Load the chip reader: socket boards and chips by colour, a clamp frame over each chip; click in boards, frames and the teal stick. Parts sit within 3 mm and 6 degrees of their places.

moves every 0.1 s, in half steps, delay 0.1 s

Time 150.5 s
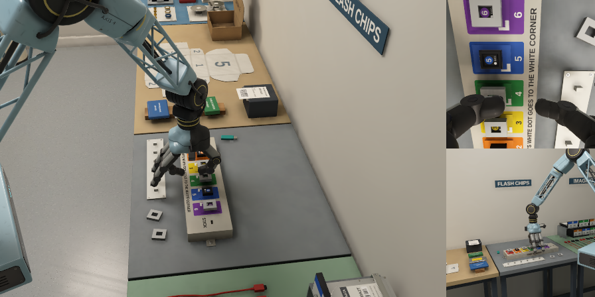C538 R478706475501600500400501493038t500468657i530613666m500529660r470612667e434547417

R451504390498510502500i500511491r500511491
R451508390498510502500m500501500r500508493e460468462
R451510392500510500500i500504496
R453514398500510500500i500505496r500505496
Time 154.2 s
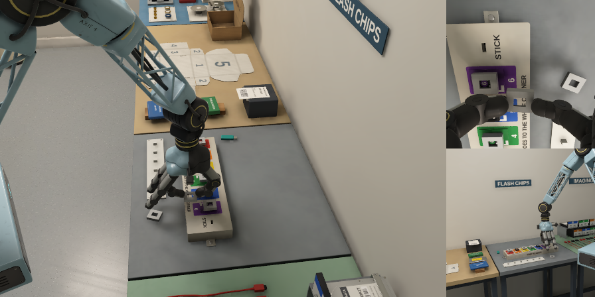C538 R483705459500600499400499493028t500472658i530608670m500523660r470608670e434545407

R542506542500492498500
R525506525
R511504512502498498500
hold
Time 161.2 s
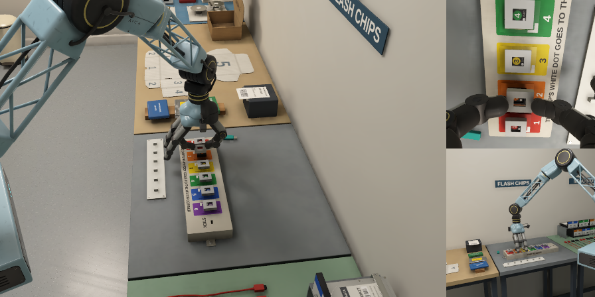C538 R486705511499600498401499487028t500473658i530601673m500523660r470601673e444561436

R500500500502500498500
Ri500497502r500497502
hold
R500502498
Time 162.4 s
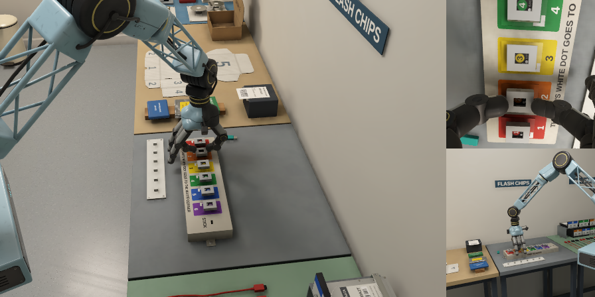C538 R486710512500600497401499486028t500473658i530596676m500524660r470594676e445564438

R500520498
R500524498
R500524498
hold
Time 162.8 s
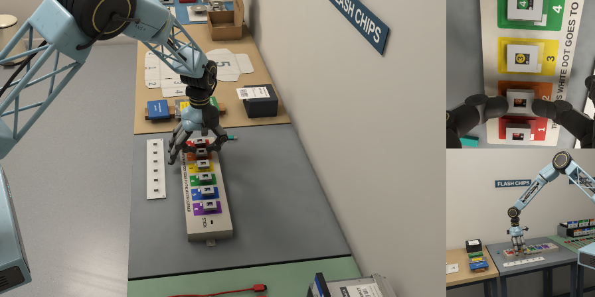C538 R486711512500600498401500486028t500473657i530596676m500524659r470594676e446564439

hold
R500514498t500509497m500485495
R500508498t500503499m500494499
R500504498t500499500m500499500
R502496500m500501500
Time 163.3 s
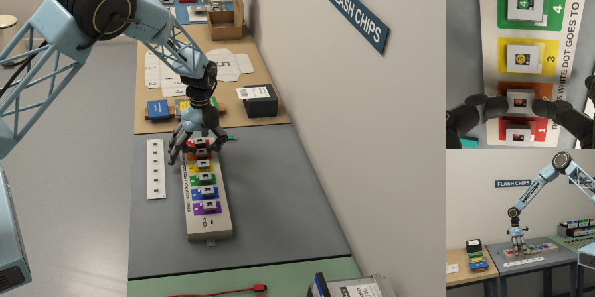C538 R486711512500600497401500486028t500472657i530596676m500524659r470594676e445564439

R510480502502510500500t500499500
R524464503504526496500t500501500m500499500
R548462506508552492500i500505497m500499500r500506498
R569470511511574487500i500516491r500518491
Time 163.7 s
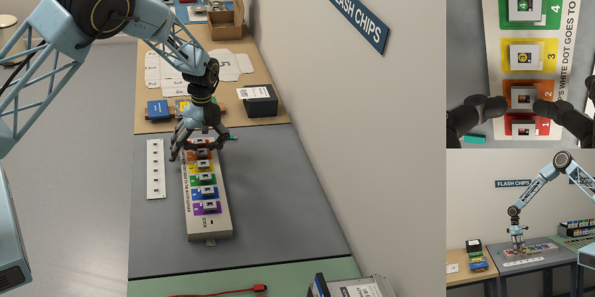C538 R490706512502600499400502499029t500472657i530596676m500524659r470594676e443561438

R583482512511586483500i500517490m500501501r500520489
R583488514509590482500t500500501i500516489r500518489
R581496516505588480500i500513491r500513490e465514572
R581502516501586480500i500511491r500509492
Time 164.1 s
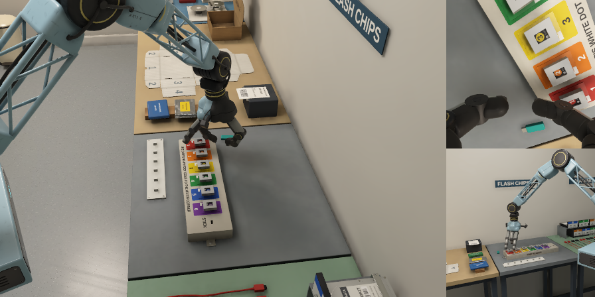C538 R504703514512599502414509551029t500473657i530613667m500525660r470614666e440561443

R575514517499582480500i500508494r500506495
R571524515497574480500r500504497
R553534512495554484500i500502498
R532538507496534490500
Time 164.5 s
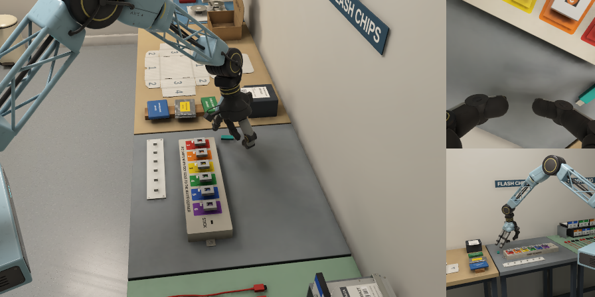C538 R521705517523597492459517589029t500472658i530624657m500525660r470624657e436570460

R514528501498516494500
R504512500
hold
hold
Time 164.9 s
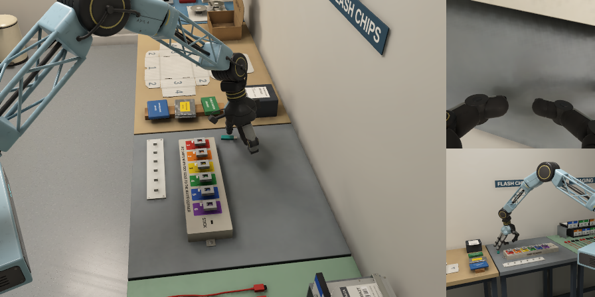C538 R525710518526596486474520594029t500472658i530624657m500525660r470624657e436576467

R500510498
R500518498
R500518498
R502512498
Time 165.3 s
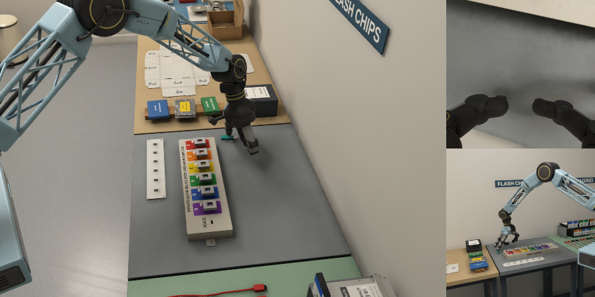C538 R525712518526596486474521594029t500472658i530625657m500525660r470624657e436577467

R506506494
R509502486
R517502475i500499501
R521500471
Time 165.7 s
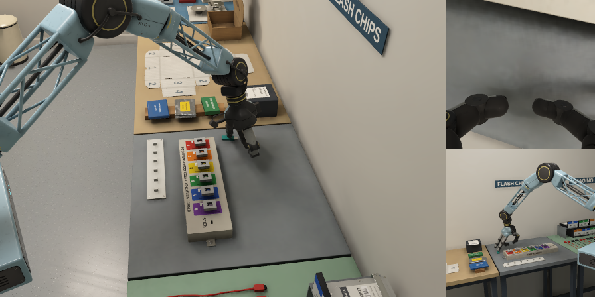C538 R526713517526596487474520594029t500472658i530626656m500525660r470624657e437578467

R519500473i500498502
R513500481
R508500490
Ri500498502
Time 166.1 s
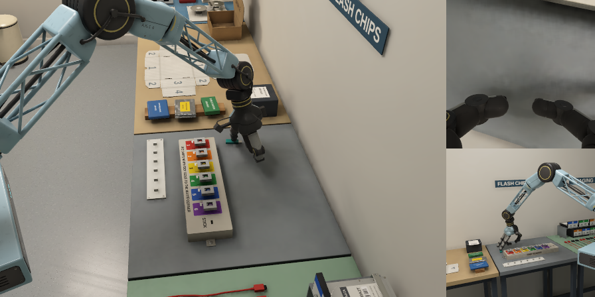C538 R530713511525596487474520594029t500472658i530625656m500525660r470624657e439577464

Ri500498502
hold
R500498500t500502500i500499501m500498500
R496484506500502500500t500501499
R489472517504506502500t500505498i500496503m500493497r500498502
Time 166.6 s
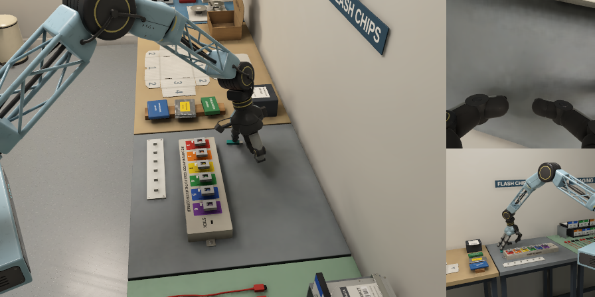C538 R530712511525596487474520595027t500473658i530624657m500524660r470624657e439577464

R470470541510512504500t500508496i500493506m500488494r500495505
R453480564516520505500t500511495i500493506m500484492r500491507
R444494579520524507500t500500502i500504497m500503503r500502498
R444502581522524507500
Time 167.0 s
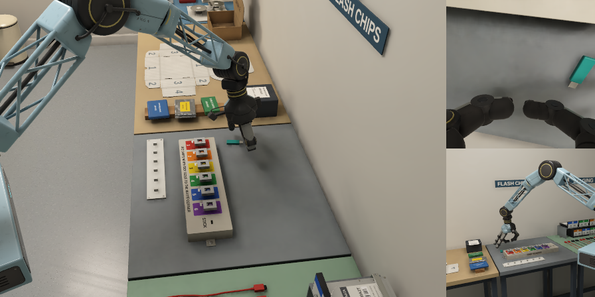C538 R523708521522597493484511598007t500481654i530618662m500511654r470618663e437574464

R447510574522522507500t500495503
R451516566520520505500
R464524548514516503500
R477526529510508502500m500501500
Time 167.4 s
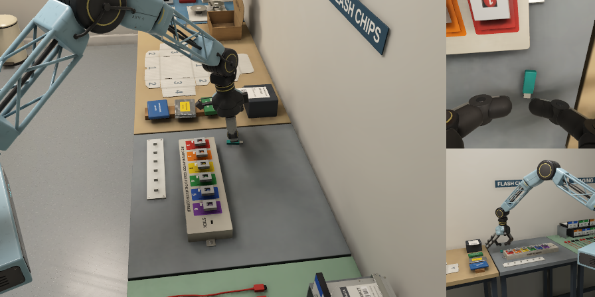C538 R512711537518598504500496600021t500477658i530624658m500521660r470624657e434575468

R491518512
R498504502502500500500
hold
R500498500
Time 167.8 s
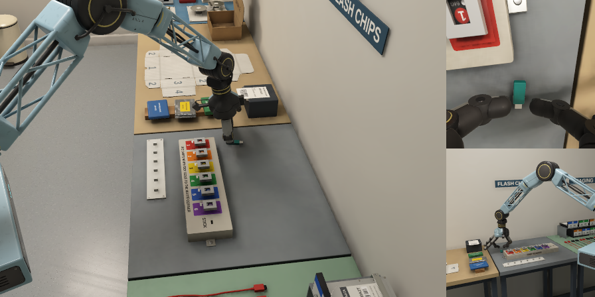C538 R510713539518598506502494600022t500476658i530624658m500521660r470624657e434576468

R500502500
R500514500
R500526502500498500500
R500534502
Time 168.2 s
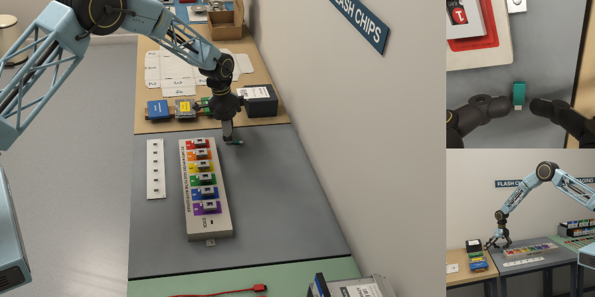C538 R510716539518598506501494600022t500476658i530624658m500522660r470624657e434577469

R500532500t500502500m500498500
R498522498t500505500m500495500
R500510500
R500502500t500504500m500495500
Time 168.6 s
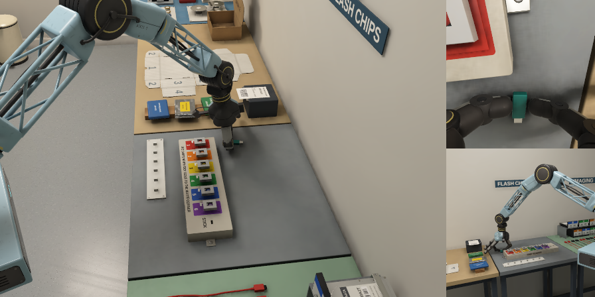C538 R510721539518598506501494600017t500479658i530624658m500519660r470624657e436580470

Rt500503500m500495500
Rt500503500m500495500
Rt500500499i500500499m500497498r500499501
Rt500501498i500496503m500495497r500494505
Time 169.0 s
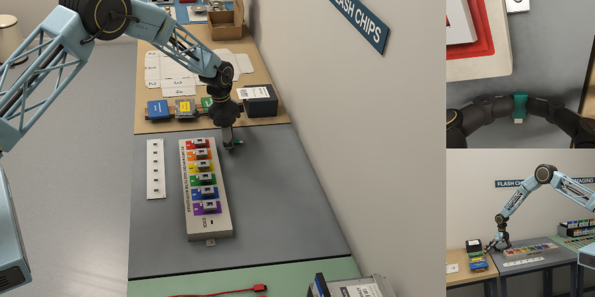C538 R510721539518598506501493600012t500481658i530624658m500516661r470624657e436580470

Ri500493506r500493506
R500500500t500503499i500494505m500495498r500492506
R500492500i500496503r500492506e498492502
R500480500i500497502r500492506e498480502
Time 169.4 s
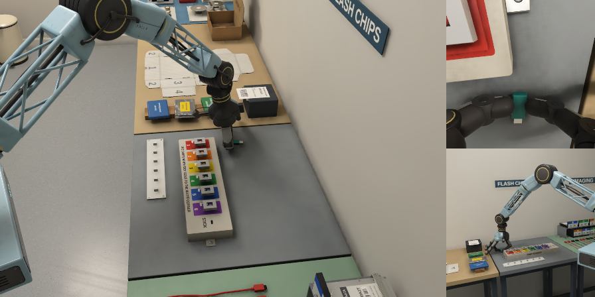C538 R510721539518598506501494600012t500480658i530615665m500515660r470616664e436580470

R500464500i500497502r500492505e498464502
R500452500r500492505e498454500
R500442500e498448496
R500448500r500493504e498452496
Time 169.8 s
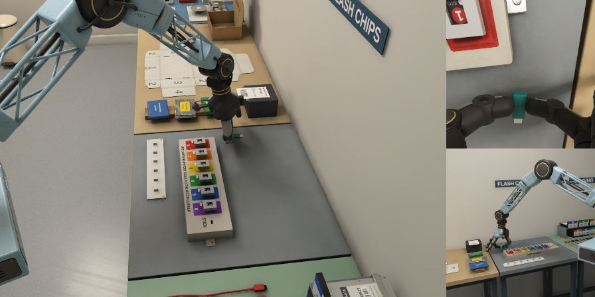C538 R510713539518598506501494600012t500480658i530608670m500515660r470607670e435573471

R500454498e500456498
R500460500e500458500
R500458500e500458500
R500458500e500458502
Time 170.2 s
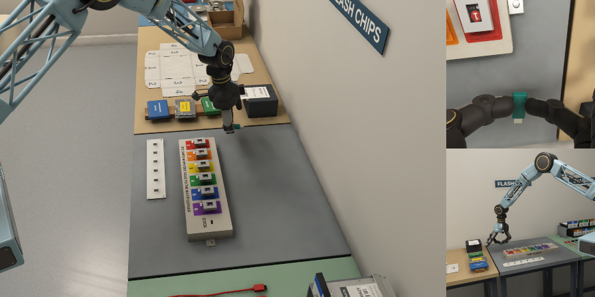C538 R510703539518598506501494600012t500480658i530608670m500515660r470601673e435564470

R500454500e500456500
R500456500e500456500
R500458500e500458500
R500462500e500460502
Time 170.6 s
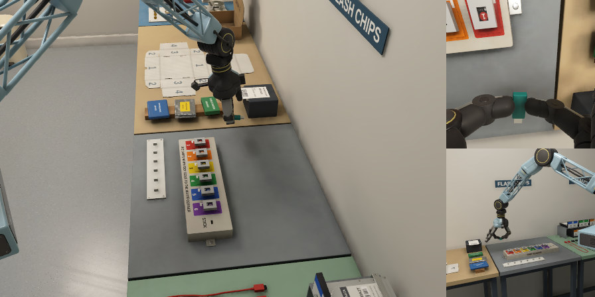C538 R510693539518598506501494600012t500480658i530608670m500515660r470601673e435553470

R500468500e502464504
R500480498e502474504
Re502490502
hold
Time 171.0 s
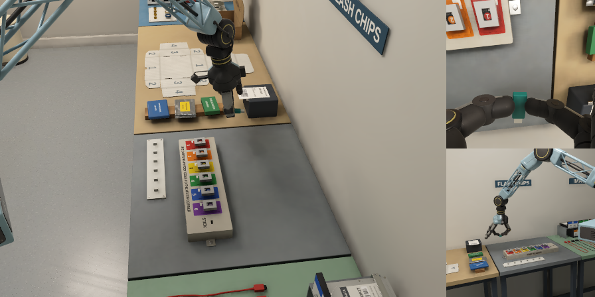C538 R510688539518598506501494600012t500480658i530608670m500515660r470601673e435548471

hold
hold
R500498500
R500500494500510500500t500508496i500505496m500488494r500503498
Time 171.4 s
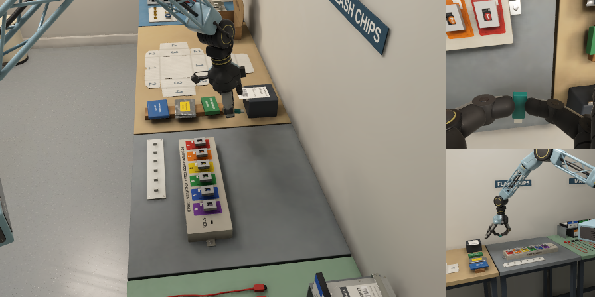C538 R510688539518598506501494600012t500480658i530608670m500515660r470601673e435548471

R497498486498528500500t500514492m500478487
R495498472496552498500t500515491m500477486r500502499
R492498460494574498500t500516491i500505497m500476485r500499500
R492500450494586496500t500517490m500475484r500498501
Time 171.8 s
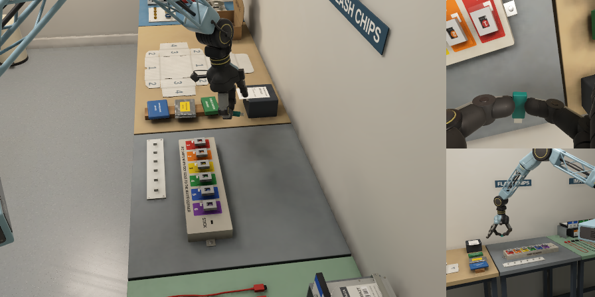C538 R510688535519598500527495596011t500481658i530607671m500515660r470604672e432547474

R493500444496590494500i500504497r500498501
R491500442498590492500t500517489m500474483r500498501
R491500440502590490500t500518488i500501499m500473482
R491502438507586488500m500472481r500498501
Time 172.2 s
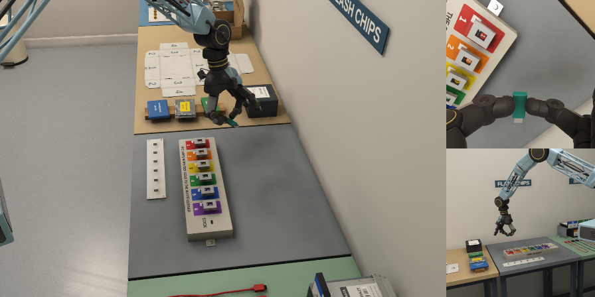C538 R508688522518597486584492554011t500481659i530607671m500515661r470601673e420548483

R489502434513584483500
R489500434517580477500t500519487i500503498m500471480r500497502e445482517
R487500433521576473500e437480519
R487500431527572469500t500520487m500470479r500497502e435478515
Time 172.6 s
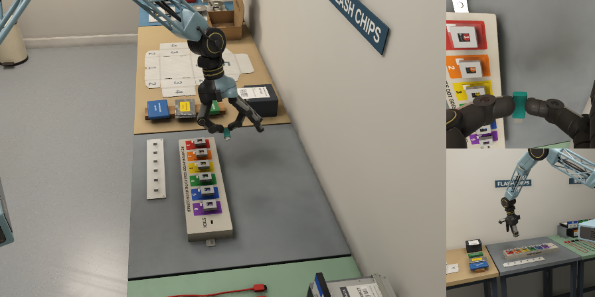C538 R506689510522596485597478504011t500481659i530606672m500515661r470599674e413546485

R487502427530568465500e433478513
R486504423532562460500e433482513
R485504425534556454500t500520486i500502499m500469478r500498501e438486511
R485506425536548454500
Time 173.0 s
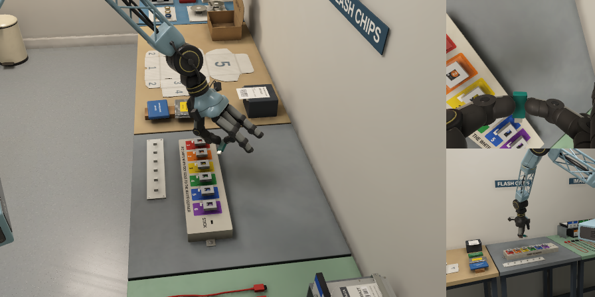C538 R503689493545589492574458448011t500481659i530607671m500515661r470596676e397540488

R485506427534538456500
R487506427532534456500
R487508431532528458500e499520516
R485510431532524458500e496542534
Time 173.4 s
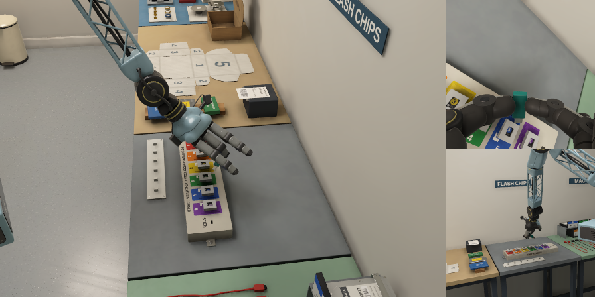C538 R501690480566575497547455424011t500481659i530608670m500515661r470595676e395539487

R485512429534520458500e492568552
R485514425536518458500e499590562
R486514423536516460500e519602557
R488516422536512462500e542610548
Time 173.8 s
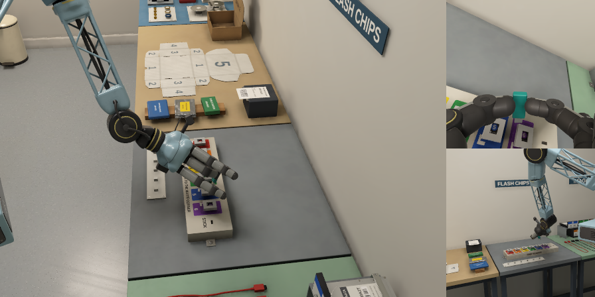C538 R498691463586550503521469407011t500481659i530608670m500515661r470595676e397555498

R488518422536508464500e558622539
R489524424535506466500e571632529
R489526426533504468500e596628508
R491528438529500473500e602616493
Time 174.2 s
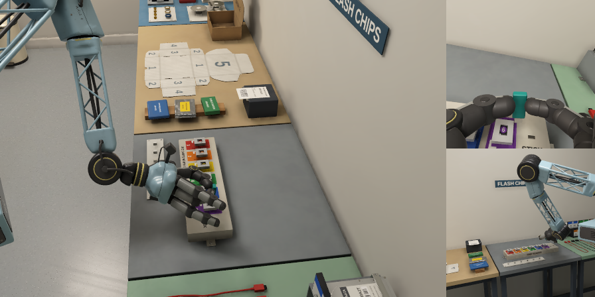C538 R496694448596527508511489401011t500481659i530608670m500515661r470595676e411579503

R494532454521498481500e576604493
R497528474512498489500
R498516490
R500506496502500498500
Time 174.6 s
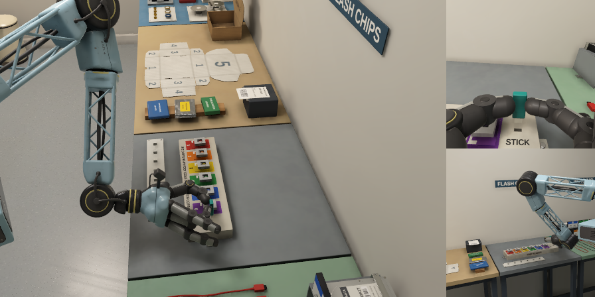C538 R495699441598517511511498401011t500481659i530608670m500515661r470595676e422594502

hold
hold
R502504502
R502510500500500502500
